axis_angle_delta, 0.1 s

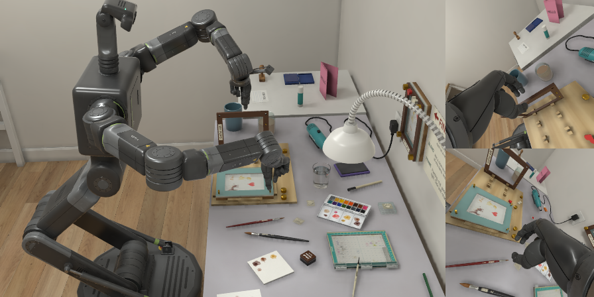R 540 -227 135, 0 0 -100, 29 96 0, 27, tips 14 26 124, 24 68 126, 6 68 125, -10 40 66, -22 39 59. L 467 176 210, 0 0 -100, 0 -100 0, 22, tips 15 -28 124, 24 -65 125, 6 -65 125, -10 -41 66, -21 -39 60. Base. Camera 478 -1597 1117, -5 85 -53, 100 3 -5

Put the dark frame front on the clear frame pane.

right position: 0.0 0.0 0.0; rotation: 0.83 0.40 -0.38 0.1; gripper: 2.7; thumb: 0.0 0.0 0.0; index: 0.0 0.0 0.0; middle: 0.0 0.0 0.0; ring: 0.0 0.0 -0.1; little: 0.0 0.0 0.0
left position: 0.0 0.0 0.0; rotation: 0.96 0.18 -0.23 0.1; gripper: 2.2; thumb: 0.0 0.0 0.0; index: 0.0 0.0 0.0; middle: 0.0 0.0 0.0; ring: 0.0 0.0 0.0; little: -0.1 0.0 0.0
base: 0.0 0.0 0.0
